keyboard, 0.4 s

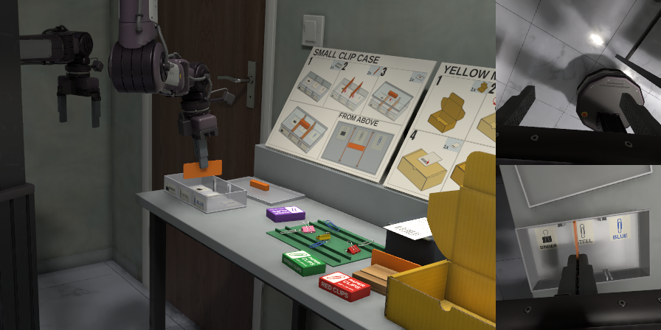R -95 386 1561, 13 99 7, 52 -1 -85, 1. L -453 343 1822, 0 100 0, 86 0 -50, 110. Base. Camera 1274, 1 24 97, 100 -4 0

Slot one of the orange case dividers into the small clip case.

R> a11 f1 w13 q3 x1
